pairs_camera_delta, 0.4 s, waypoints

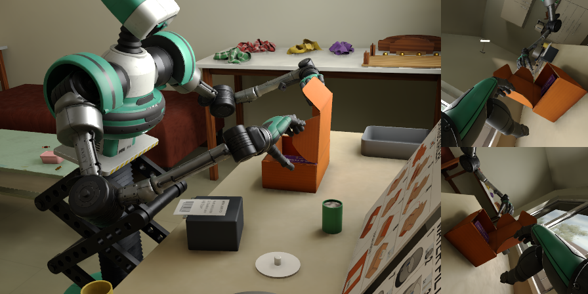R 170 3 1206, 66 47 58, 13 -83 54, 84, tips 14 -3 124, 21 95 125, 4 97 125, -13 97 121, -28 97 106. L 294 -121 1522, 26 86 -44, 42 31 85, 84, tips 15 3 124, 21 -96 125, 4 -97 125, -13 -96 122, -28 -97 106. Base. Camera 1311, -6 -94 -34

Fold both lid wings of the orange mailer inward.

R: position x=+10 y=-45 z=-26 rotation rx=+10.5 ry=-4.8 rz=+11.0 grip=+1 thumb thumb_x=+0 thumb_y=+0 thumb_z=+0 index index_x=-1 index_y=+0 index_z=+0 middle middle_x=+0 middle_y=-1 middle_z=+0 ring ring_x=+0 ring_y=+0 ring_z=+0 little little_x=+0 little_y=+0 little_z=+0 | L: position x=+15 y=-47 z=-18 rotation rx=+0.2 ry=-4.9 rz=+14.8 thumb thumb_x=+0 thumb_y=+0 thumb_z=+0 index index_x=+0 index_y=+1 index_z=+1 middle middle_x=+0 middle_y=+0 middle_z=+0 ring ring_x=+0 ring_y=+0 ring_z=+0 little little_x=+0 little_y=+0 little_z=+0 | base forward=+0 left=+0 turn_left=+0.0
